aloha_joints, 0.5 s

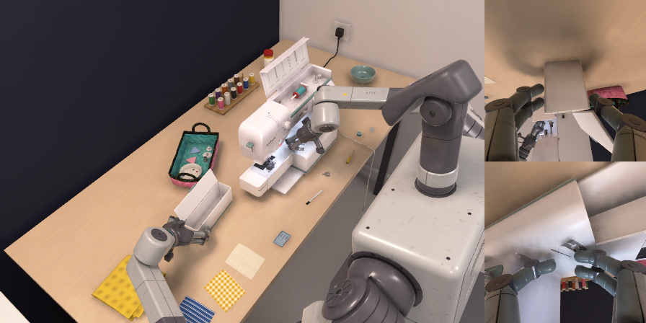R joints 39 66 -35 118 -140 81 153, 560 -352 97, 51 -22 -83, 38 92 -1, 24, tips 0 -21 129, 12 20 130, -12 20 130. L joints 47 38 -44 75 -83 60 11, 643 115 54, 19 -75 -63, 98 12 14, 68, tips 0 45 145, 12 -40 146, -12 -40 146. Torso joints 206. Camera 19 583 1072, 47 -54 -70, -79 -61 -6
[0.824, 0.657, -0.763, 1.306, -1.453, 1.054, 0.184, 0.54, 0.000, 0.045, 0.145, 0.012, -0.040, 0.146, -0.012, -0.040, 0.146, 0.686, 1.155, -0.609, 2.063, -2.443, 1.414, 2.670, 0.19, 0.000, -0.021, 0.129, 0.012, 0.020, 0.130, -0.012, 0.020, 0.130, 0.206]

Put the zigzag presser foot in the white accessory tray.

[0.825, 0.657, -0.763, 1.306, -1.454, 1.055, 0.185, 0.40, 0.000, 0.036, 0.145, 0.012, -0.031, 0.146, -0.012, -0.031, 0.146, 0.687, 1.179, -0.595, 2.025, -2.305, 1.396, 2.554, 0.19, 0.000, -0.021, 0.129, 0.012, 0.021, 0.132, -0.012, 0.020, 0.130, 0.205]
